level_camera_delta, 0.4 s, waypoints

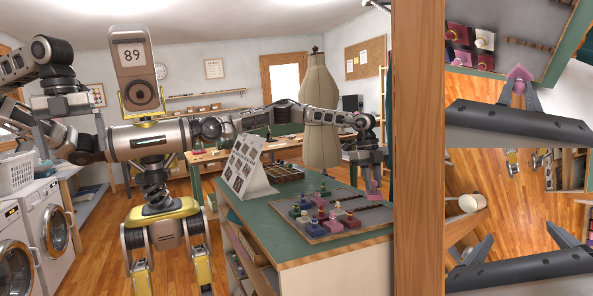R -339 62 569, 0 100 0, 97 0 23, 110. L 459 326 816, 4 98 -17, 98 0 18, 23. Base. Camera 447, -2 17 98, 99 12 0

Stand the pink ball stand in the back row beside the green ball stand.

R500500501 L479477589500491500477 B499500500
